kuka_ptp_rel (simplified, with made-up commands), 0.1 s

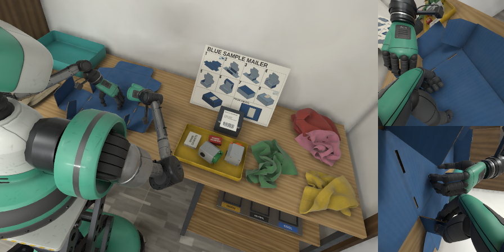R joints 29 29 -28 93 59 -44 -90, 606 -115 53, 76 1 -65, -1 100 1, 0, tips 15 39 124, 21 52 124, 4 51 126, -13 51 122, -27 49 109. L joints 52 13 -45 67 70 -74 -59, 539 -1 18, 1 -1 -100, -3 100 -1, 52, tips 15 -13 124, 21 -80 125, 4 -80 125, -13 -80 122, -28 -83 109. Torso joints 255. Base. Camera -229 -397 854, 67 1 -75, 17 -98 14

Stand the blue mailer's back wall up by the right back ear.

R: PTP_REL {A1 -1.04, A2 0.48, A3 0.14, A4 1.29, A5 -0.47, A6 0.19, A7 0.61}
R: SET_middle({middle_x 0.0, middle_y -1.5, middle_z -0.4})
R: SET_ring({ring_x 0.3, ring_y -1.3, ring_z -0.2})
L: PTP_REL {A1 -0.09, A2 0.09, A3 0.00, A4 0.20, A5 -0.03, A6 0.00, A7 0.07}
L: GRIP(51.6)
